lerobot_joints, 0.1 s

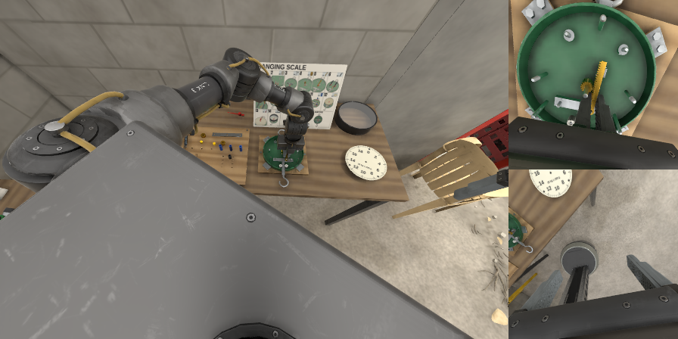R joints -32 146 36 127 -52 28 170, 422 -301 408, 0 0 -100, 0 -100 0, 110. L joints 76 13 -114 70 -61 -4 1, 548 152 29, 0 0 -100, 53 -85 0, 9. Torso joints 897. Base. Head 34 63. Camera 102 35 725, 37 26 -89, 56 -83 0
{"right_j1.pos": -31.9, "right_j2.pos": 145.5, "right_j3.pos": 36.3, "right_j4.pos": 127.4, "right_j5.pos": -52.5, "right_j6.pos": 28.0, "right_j7.pos": 170.0, "right_grip.pos": 100, "left_j1.pos": 75.9, "left_j2.pos": 12.8, "left_j3.pos": -113.5, "left_j4.pos": 70.3, "left_j5.pos": -60.5, "left_j6.pos": -4.4, "left_j7.pos": 0.9, "left_grip.pos": 8, "t1.pos": 897.4, "forward.pos": 0.0, "left.pos": 0.0, "turn_left.pos": 0.0, "pan.pos": 34.3, "tilt.pos": 63.1}

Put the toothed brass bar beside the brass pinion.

{"right_j1.pos": -31.9, "right_j2.pos": 145.5, "right_j3.pos": 36.3, "right_j4.pos": 127.4, "right_j5.pos": -52.5, "right_j6.pos": 28.0, "right_j7.pos": 170.1, "right_grip.pos": 100, "left_j1.pos": 75.9, "left_j2.pos": 13.0, "left_j3.pos": -113.5, "left_j4.pos": 70.5, "left_j5.pos": -60.5, "left_j6.pos": -4.5, "left_j7.pos": 0.9, "left_grip.pos": 22, "t1.pos": 897.3, "forward.pos": 0.0, "left.pos": 0.0, "turn_left.pos": 0.0, "pan.pos": 34.3, "tilt.pos": 63.0}
